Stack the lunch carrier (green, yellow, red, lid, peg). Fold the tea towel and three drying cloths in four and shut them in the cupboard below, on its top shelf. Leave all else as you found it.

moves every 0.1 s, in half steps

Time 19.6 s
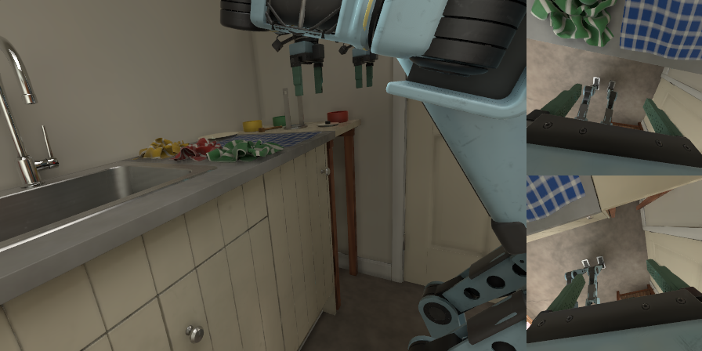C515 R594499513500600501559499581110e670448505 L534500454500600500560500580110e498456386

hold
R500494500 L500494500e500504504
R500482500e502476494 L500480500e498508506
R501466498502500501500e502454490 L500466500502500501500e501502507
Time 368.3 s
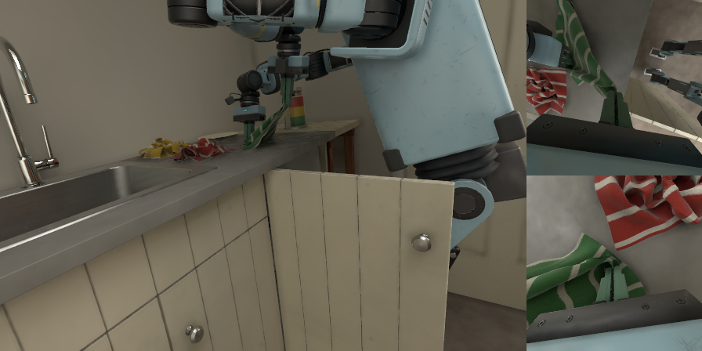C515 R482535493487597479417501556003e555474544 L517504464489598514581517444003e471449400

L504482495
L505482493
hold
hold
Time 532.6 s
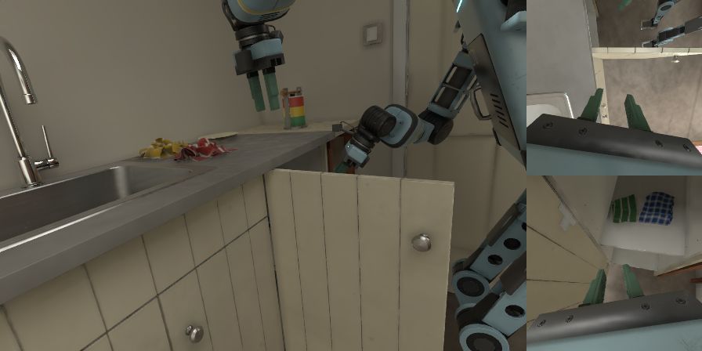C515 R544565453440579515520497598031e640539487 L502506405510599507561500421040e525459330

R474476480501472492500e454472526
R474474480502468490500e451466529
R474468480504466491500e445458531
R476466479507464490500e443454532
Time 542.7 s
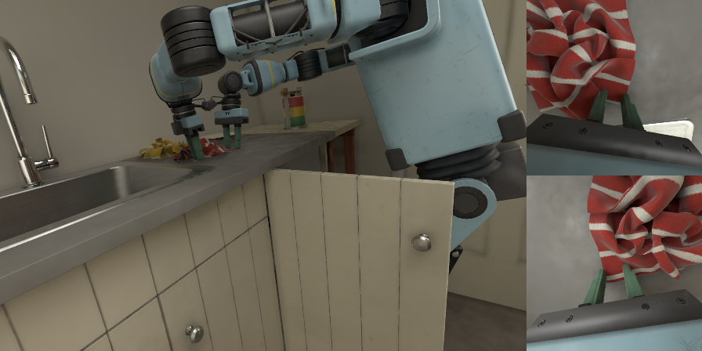C515 R469536485492598484412500547031e544475522 L446538456510599508558501419021e472472382

R500508500500500500490
R500508500500500500504 L500508500498500499500
R500506500500500500497 L500508500498500499495
hold
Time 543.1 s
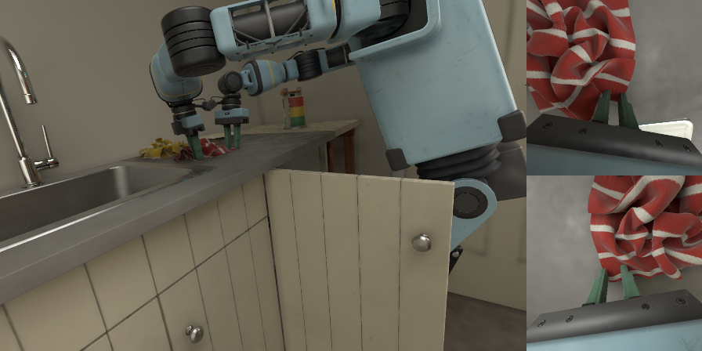C515 R469536485492598484412500547019e544475523 L446538456510599507558500419015e472472383

L501506498
hold
R497506501500500500491 L498506499500500500494
R499506502500500500491
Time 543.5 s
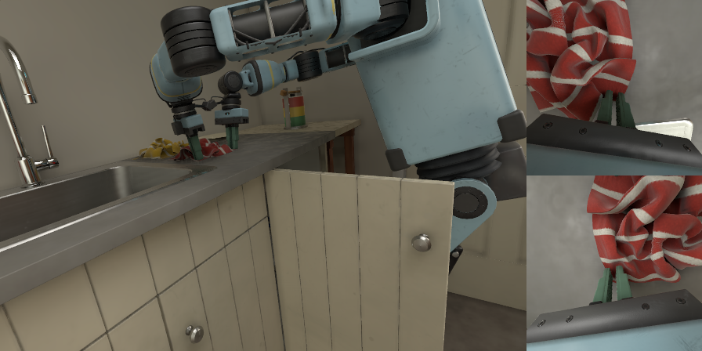C515 R469536485491598485412500547009e544475523 L446538456509599507558500419009e472472382

R499506502500502500503
L500508500
R500506500501500498495 L500508500501500498497
R500508500
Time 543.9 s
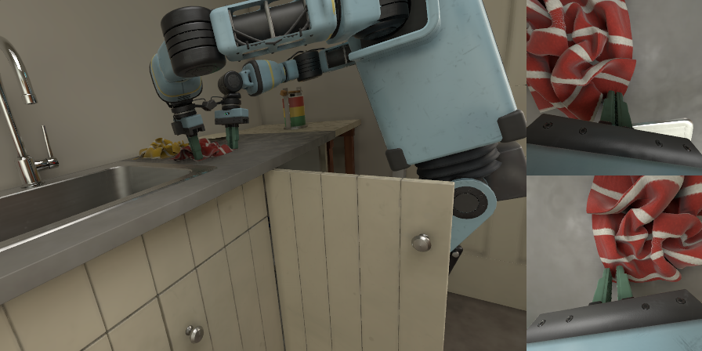C515 R469536485492598485412500547005e544475523 L446538456510599507558500419002e472472382

L498508499500500500506
R499506502500500500504
R499508502500500500495
L501508498498500499495
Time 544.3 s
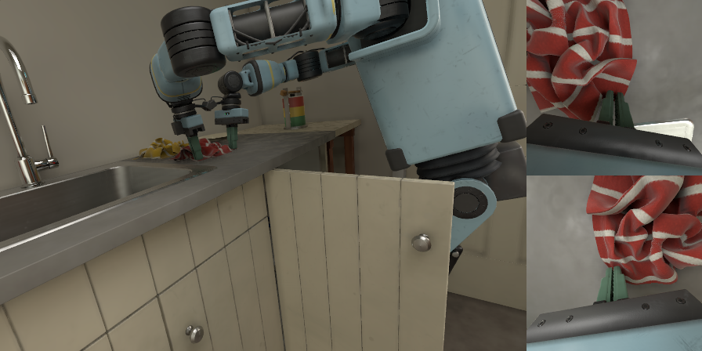C515 R469536485491598485412499547002e544475523 L446538456509599507558500419006e472472382

hold
L500506500501500498500
R500506500
L500508500
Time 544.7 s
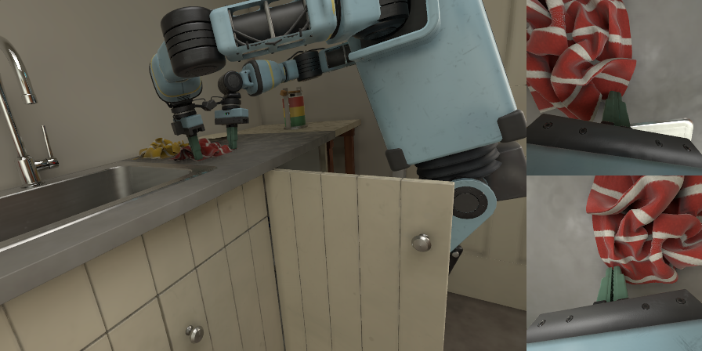C515 R469536485491598485412499547002e544475523 L446538456510599507558500419000e472472382

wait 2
L501506498500498500500
R502502501498502499500 L501502498500496500500
R504494500499506497500 L503494497500492500500
R508486501501508498500 L504484495500486500500
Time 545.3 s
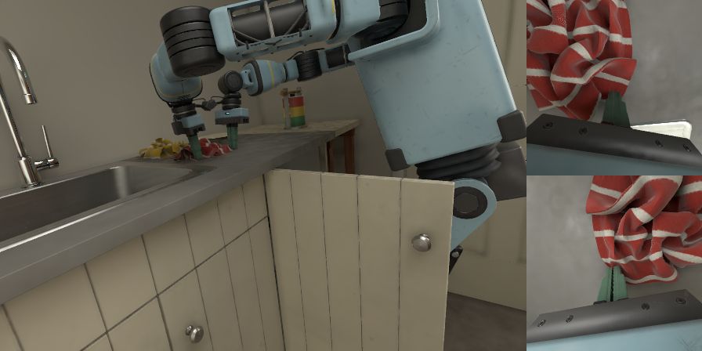C515 R469536485492598485413500549002e544474523 L447538456509599507561500421000e472472381

R511478500501508498500 L505476493500482500500
R511476500501510498500 L508474492501480498500
R509476499500510500500 L507474494501480498500
R510476502500510500500 L507474494500482500500
